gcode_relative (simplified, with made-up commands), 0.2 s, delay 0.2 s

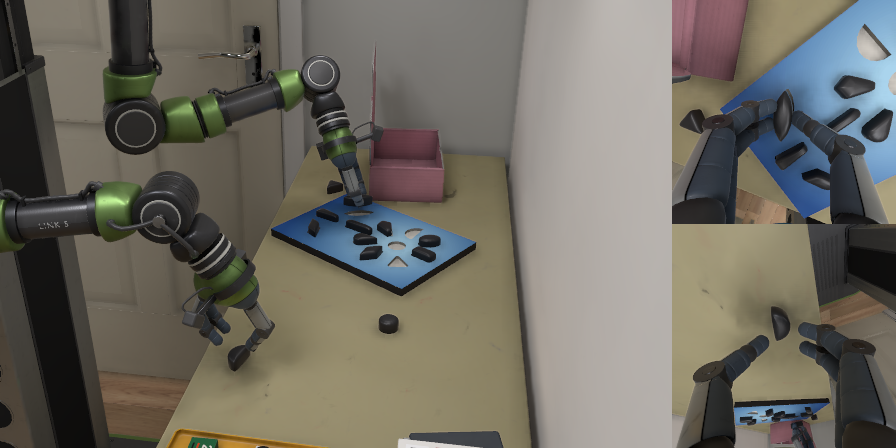R 315 -148 846, -3 28 -96, -97 24 10, 32, tips 0 -25 145, 12 24 147, -12 24 146. L 425 330 854, 26 18 -95, 27 -96 -11, 15, tips 0 16 145, 12 -16 147, -12 -17 146. Base. Camera 599 -1012 1487, -14 88 -46, 99 16 0

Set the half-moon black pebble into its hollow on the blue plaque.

T1 G91 G1 X0.3 Y1.0 Z-0.4 A0.0 B0.0 C0.0 S32.8
T2 G91 G1 X0.0 Y0.0 Z0.0 A0.0 B0.0 C0.0 S0.8
